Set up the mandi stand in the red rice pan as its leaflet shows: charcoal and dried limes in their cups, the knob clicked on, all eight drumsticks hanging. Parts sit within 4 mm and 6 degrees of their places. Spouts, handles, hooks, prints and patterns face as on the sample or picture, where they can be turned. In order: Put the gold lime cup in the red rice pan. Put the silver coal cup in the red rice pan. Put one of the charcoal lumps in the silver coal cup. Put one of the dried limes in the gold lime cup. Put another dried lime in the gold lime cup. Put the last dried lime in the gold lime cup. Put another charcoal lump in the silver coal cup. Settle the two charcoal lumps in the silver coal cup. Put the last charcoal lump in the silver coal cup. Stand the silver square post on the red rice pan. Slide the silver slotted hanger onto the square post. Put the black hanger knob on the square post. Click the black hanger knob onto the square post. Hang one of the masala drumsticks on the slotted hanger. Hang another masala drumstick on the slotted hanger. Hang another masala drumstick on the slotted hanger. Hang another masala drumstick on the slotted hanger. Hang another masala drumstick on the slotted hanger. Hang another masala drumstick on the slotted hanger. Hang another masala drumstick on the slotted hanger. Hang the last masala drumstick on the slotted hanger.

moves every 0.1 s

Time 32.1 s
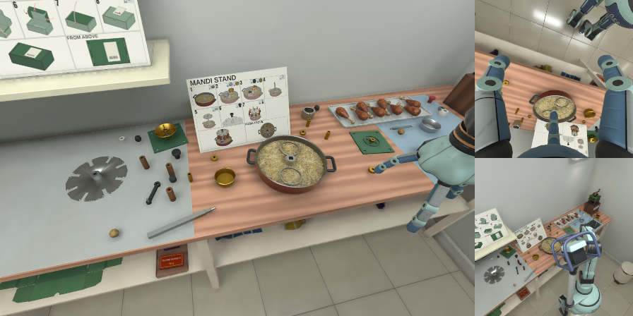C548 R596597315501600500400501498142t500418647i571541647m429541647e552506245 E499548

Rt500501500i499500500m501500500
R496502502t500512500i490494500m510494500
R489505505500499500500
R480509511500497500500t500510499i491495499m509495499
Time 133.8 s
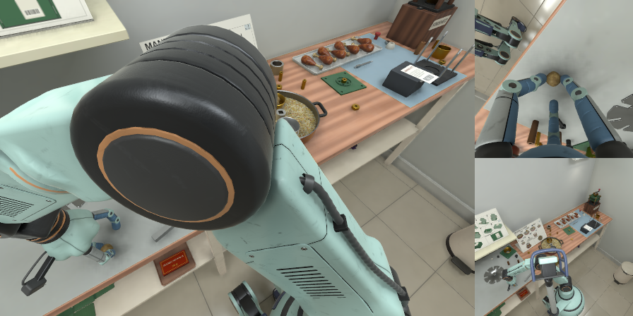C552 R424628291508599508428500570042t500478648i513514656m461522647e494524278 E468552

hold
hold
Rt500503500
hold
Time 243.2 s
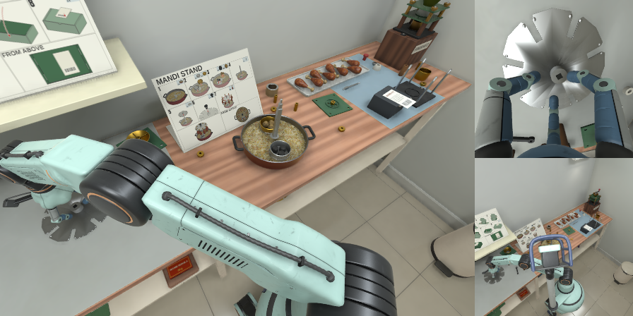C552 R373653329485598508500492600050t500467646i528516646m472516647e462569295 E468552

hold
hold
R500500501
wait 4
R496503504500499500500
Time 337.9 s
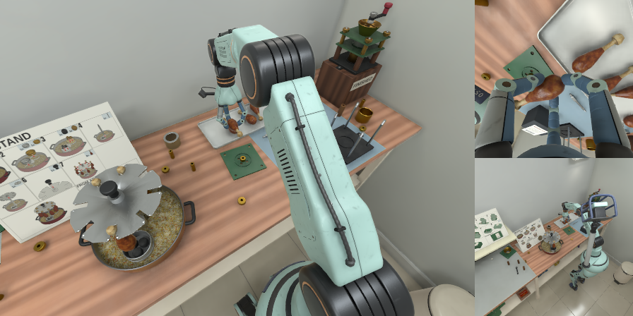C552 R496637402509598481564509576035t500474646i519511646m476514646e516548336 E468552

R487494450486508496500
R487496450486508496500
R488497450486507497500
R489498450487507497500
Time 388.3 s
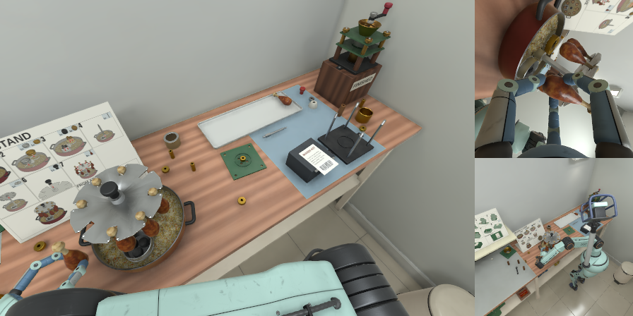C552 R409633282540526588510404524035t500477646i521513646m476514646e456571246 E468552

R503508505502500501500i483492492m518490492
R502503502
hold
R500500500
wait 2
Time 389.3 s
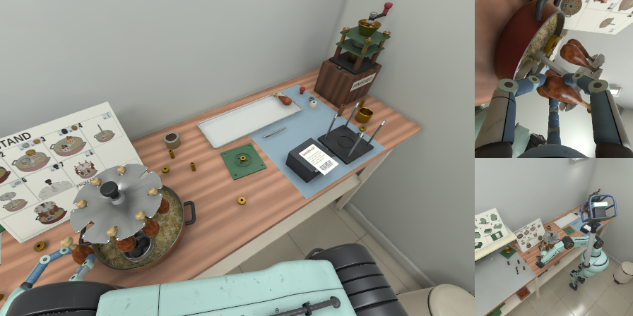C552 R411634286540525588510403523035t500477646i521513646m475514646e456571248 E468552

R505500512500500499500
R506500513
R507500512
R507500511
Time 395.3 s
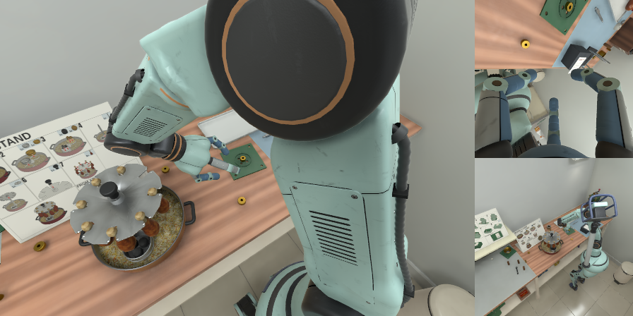C552 R494614340563574524565433536062t500461646i534520647m466519647e513514288 E468552

R521506549504500502500
R521507549504500503500
R521508548503500503500
R521510548504501504500
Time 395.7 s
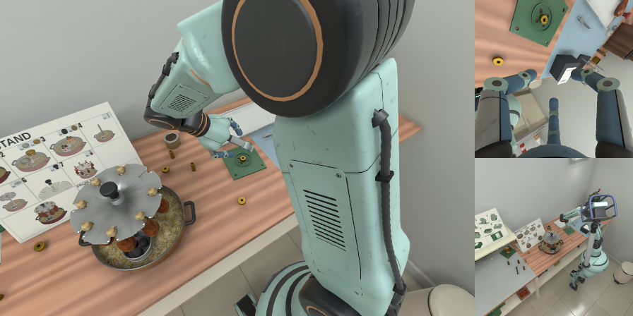C552 R504617360560575527568434532062t500461646i534520647m466519647e515516296 E468552

R521512549504502505500
R521513548504502505500
R522514548504502506500
R521516546504502507500
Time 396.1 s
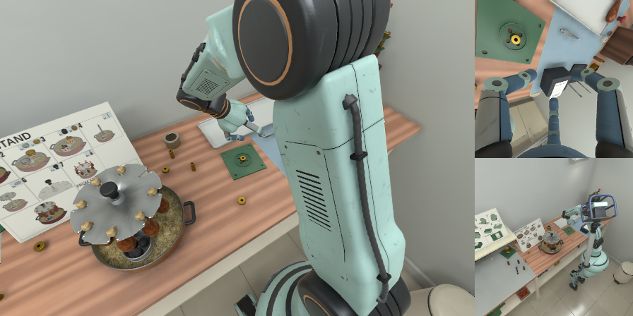C552 R514622381555579528575439526062t500461646i534520647m466519647e516520306 E468552

R522517546505502508500
R523517546505502508500
R524516545504503509500
R525516544504502509500
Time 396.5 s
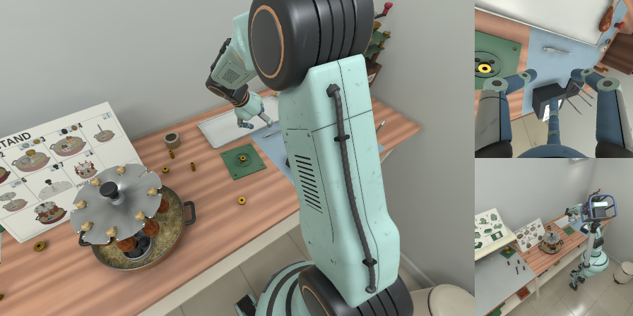C552 R524630401546583530583447519062t500461646i534520647m466519647e520526317 E468552

R526516545505501509500
R526514545504500509500
R527513545504500509500
R529512545504500508500
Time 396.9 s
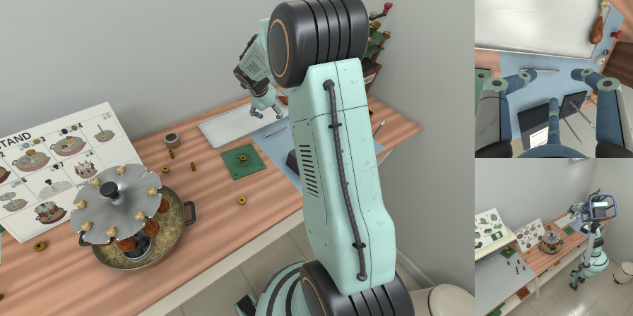C552 R536636420535587534589458515062t500461646i534520647m466519647e527533328 E468552

R529512545504499508500
R528511544504499508500
R529511544504499507500
R527511542504498507500
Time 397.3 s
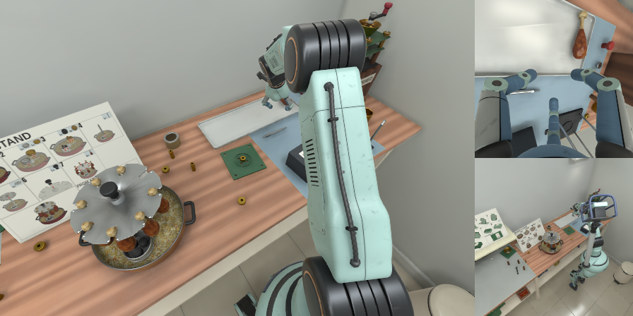C552 R547640437526589538593466514062t500461646i534520647m466519647e535544339 E468552

R524510538504498506500
R521509533503498505500
R519510529503498504500
R515510523502499503500
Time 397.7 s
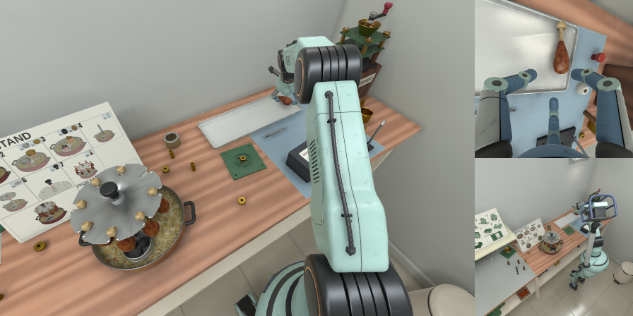C552 R558645454517589543595474515062t500461646i534520647m466519647e543557347 E468552

R511509518502499502500
R507507512
R504506507501499501500
R501504503
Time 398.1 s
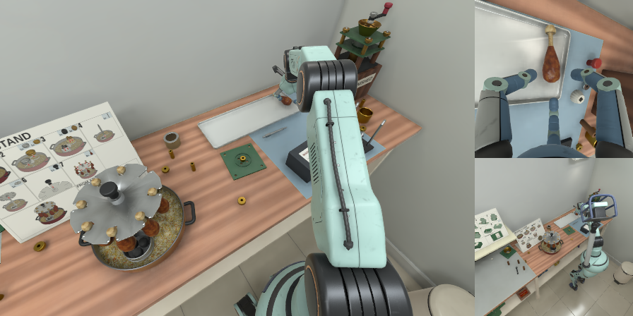C552 R562648460515589544596476516062t500461646i534520647m466519647e546565350 E468552

hold
hold
hold
hold
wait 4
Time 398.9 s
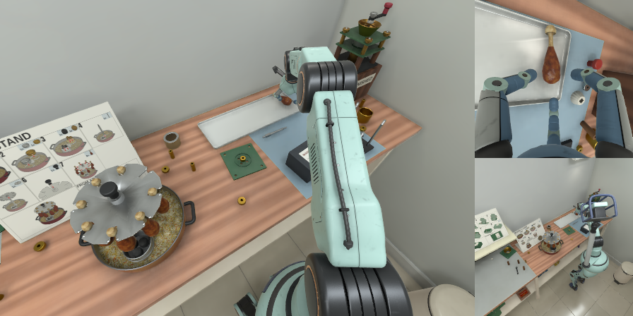C552 R562648460514588544596476516062t500461646i534520647m466519647e546565350 E468552

R500506503500499500500
R500513506500498500500
R501517507
R501517508
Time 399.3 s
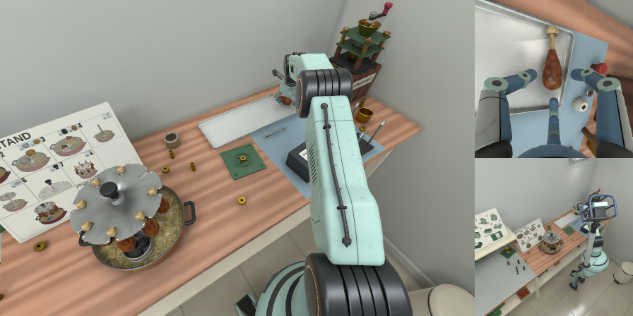C552 R562654462513589544596477518062t500461646i534520647m466519647e547570352 E468552

R501514507
R501510505
R501505502
hold
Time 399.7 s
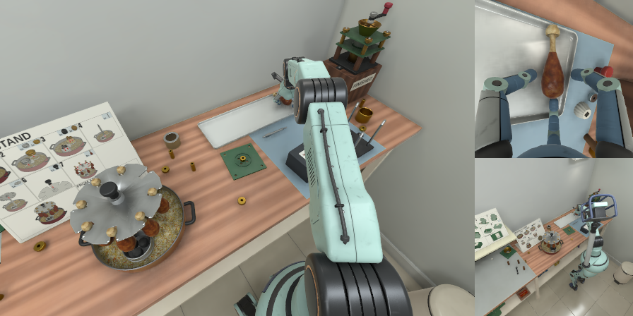C552 R562657464513588545596476518062t500461646i534520647m466519647e547576353 E468552

hold
Rt500505500i495497500m504498500
hold
Ri495497500m504498500
Rt500505500i495497500m504498500
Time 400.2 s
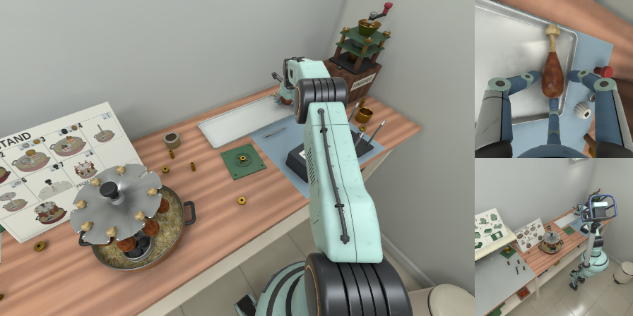C552 R562657464513588545596476518053t500466646i529517647m470517646e547576353 E468552

Ri495497500m504498500
Rt500504500i495497500m504498500
Rt500504500i495497500m504498500
Rt500504500i495497500m504498500
Rt500502500i495497500m504497500
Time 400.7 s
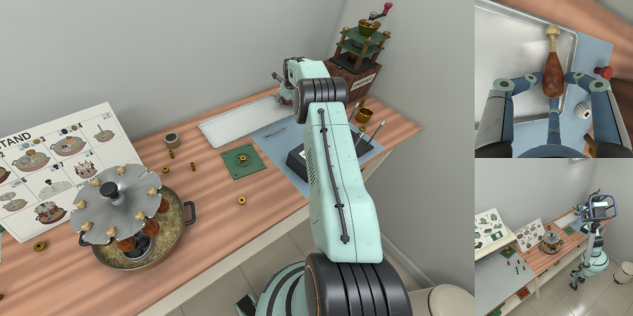C552 R562657464513588545596476518042t500471647i523514647m474515647e547576353 E468552

Rt500503499i495497498m504497499
R500501500t500508497i488493494m511493495
Rt500514495i482490491m517490492
Rt500514495i482490491m518490492
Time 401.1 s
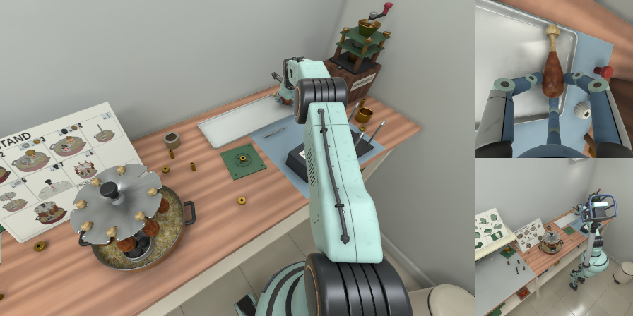C552 R562657464514588545596476518038t500472646i521512646m476514646e547576353 E468552

hold
R500501500
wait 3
R500501501
hold
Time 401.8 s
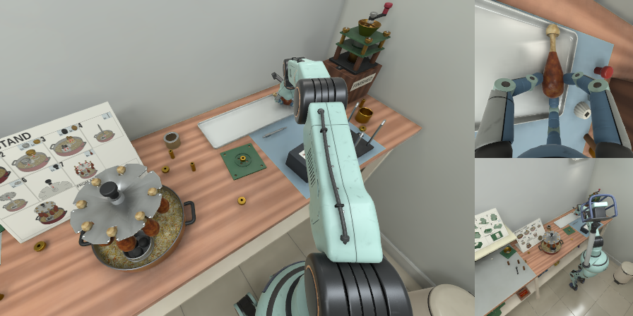C552 R562658464514588545596476518037t500473646i521512646m476514646e547577354 E468552

hold
R500499500
R499496499
R495490495499498502500
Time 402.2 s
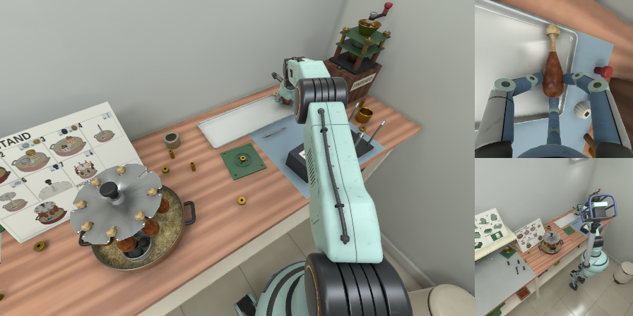C552 R562657464513589545596476518037t500473646i521512646m476514646e547576353 E468552

R490485490499495505500
R483484483498492508500
R478487479497490510500
R474490476497489512500
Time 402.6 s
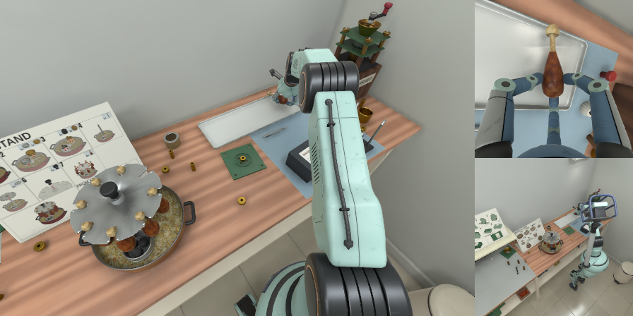C552 R554651457499590543595487529037t500473646i521512646m476514646e547564349 E468552

R473492474496488513500i484490492
R472493473496488513500
R472494473497488513500
R470494472497487514500
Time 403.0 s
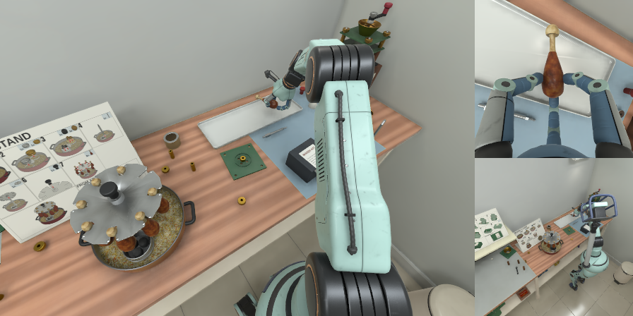C552 R541648445475590536589506546037t500473646i521512646m476514646e547554345 E468552

R470494471497487514500
R470494469497487514500
R470493468497487514500
R469493467497487514500
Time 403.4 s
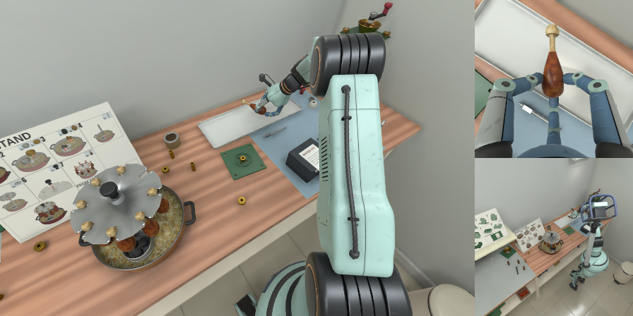C552 R527645432451583526575525561037t500473646i521512646m476514646e547549342 E468552

R469493466497487514500
R468493464497487514500
R468493464498487514500
R467494463498487515500
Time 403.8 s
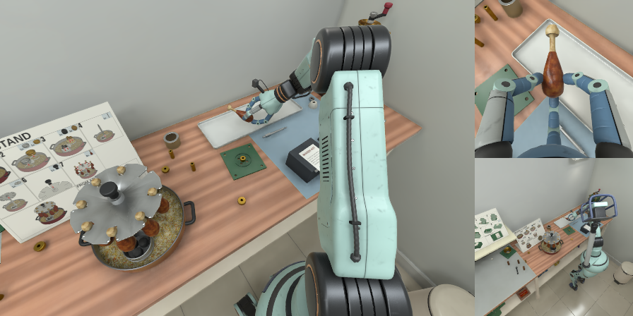C552 R513642416432572513555540573037t500473646i521512646m476514646e546545339 E468552

R466494462498487515500
R467494462498487514500
R467495462498487514500
R466495461498487514500
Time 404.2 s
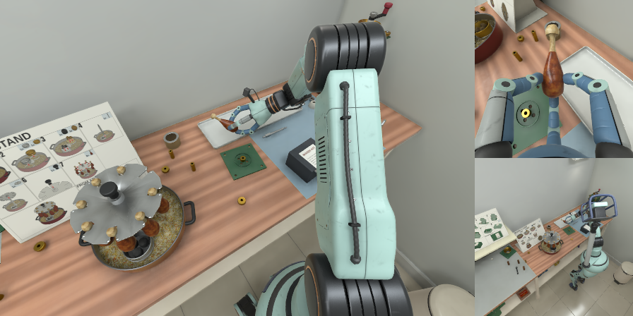C552 R497639399417556497531551580037t500473646i521512646m476514646e543544339 E468552

R467496463498487514500
R467496463498487514500
R468496463498487514500
R469496464498487514500
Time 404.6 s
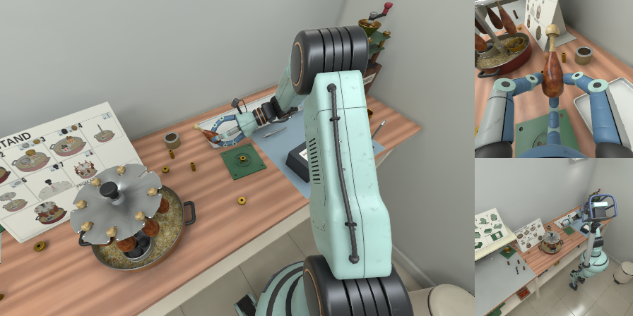C552 R482636382410538479504556582037t500473646i521512646m476514646e537546340 E468552

R469497464498487514500
R470497464498488514500
R471497465498488514500
R472496467499489513500
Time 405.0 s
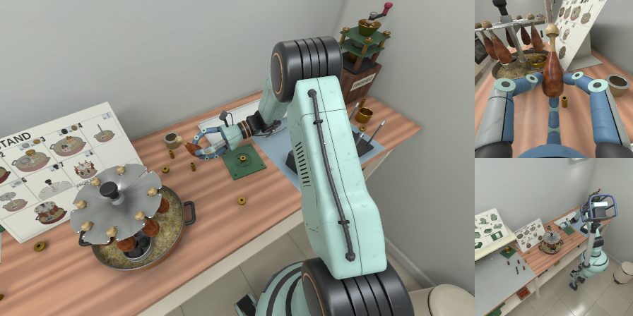C552 R469634366410518461477556579037t500473646i521512646m476514646e529552342 E468552

R475497469499490512500
R477498472499491510500
R479499475499492509500
R483499479499494507500
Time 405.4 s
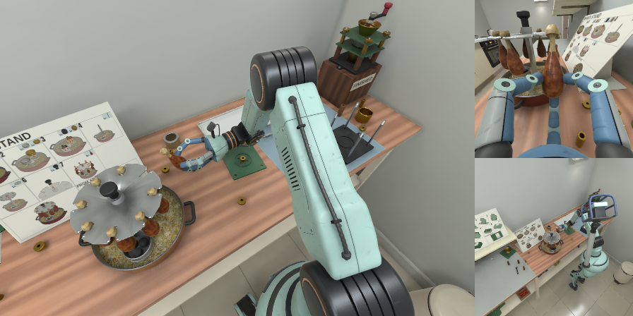C552 R458633353414503449458552574037t500473646i521512646m476514646e521556343 E468552

R487500484499496505500t500513495i485489492m516490493
R491500488500497503500
R494501492
R497501497
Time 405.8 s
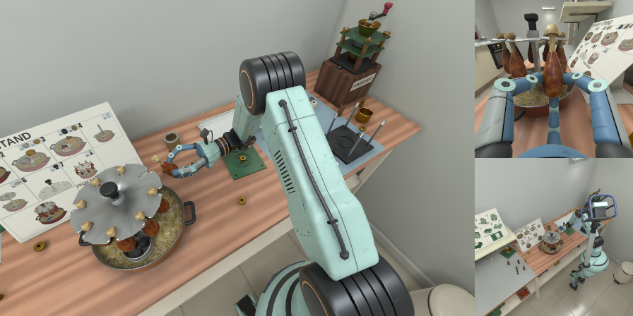C552 R454633348417499445452550572037t500473646i521512646m476514646e517558342 E468552

hold
hold
hold
hold
R498499495499500501500
